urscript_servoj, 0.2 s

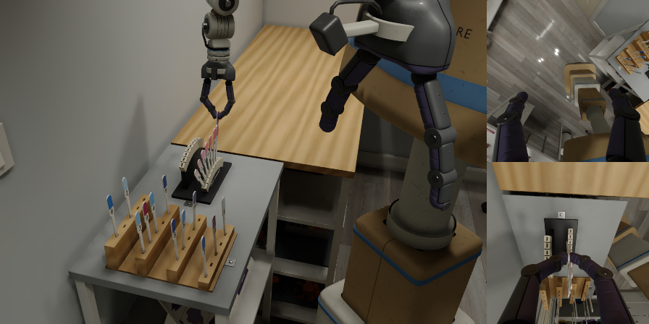R joints 69 100 -120 90 -34 13 -53, 143 -600 168, 11 15 -98, -71 71 3, 0, tips 0 -6 145, 0 7 146. L joints 135 18 -108 95 -84 42 -107, 369 177 536, 0 0 -100, 0 -100 0, 126, tips 0 75 146, 0 -74 147. Torso joints 719. Base. Camera 672 441 770, -43 -72 -54, -87 50 2
servoj([1.1995, 1.7453, -2.0911, 1.5774, -0.5935, 0.2236, -0.9297]) # right
rq_move(255) # right
set_thumb([0.000, -0.006, 0.145]) # right
set_index([0.000, 0.007, 0.146]) # right
servoj([2.3530, 0.3133, -1.8870, 1.6655, -1.4657, 0.7286, -1.8711]) # left
rq_move(0) # left
set_thumb([0.000, 0.075, 0.146]) # left
set_index([0.000, -0.074, 0.147]) # left
set_torso([0.719])
set_base([0.000, 0.000, 0.0000])

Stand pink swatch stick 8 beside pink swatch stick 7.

servoj([1.1916, 1.7584, -2.1054, 1.6119, -0.5684, 0.2008, -0.9212]) # right
set_thumb([0.000, 0.008, 0.138]) # right
set_index([0.000, -0.014, 0.134]) # right
servoj([2.3527, 0.3128, -1.8875, 1.6645, -1.4657, 0.7286, -1.8718]) # left
set_base([0.000, 0.000, 0.0005])
